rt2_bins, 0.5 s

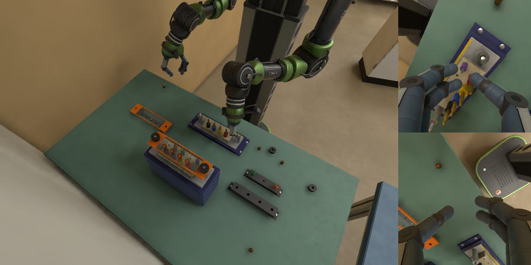R 297 -242 127, 0 0 -100, -86 51 0, 30, tips 0 -24 146, 12 23 147, -12 23 147. L 393 104 91, -15 -1 -99, 88 46 -14, 13, tips 0 16 146, 12 -18 147, -12 -10 145. Base. Camera 825 255 763, -43 -31 -85, -56 83 -2

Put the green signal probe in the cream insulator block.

0 128 128 128 128 128 128 194 128 128 128 128 128 128 128 128 128 173 193 127 127 126 123 220 128 128 128 128 130 128 128 126 129 128 128 128
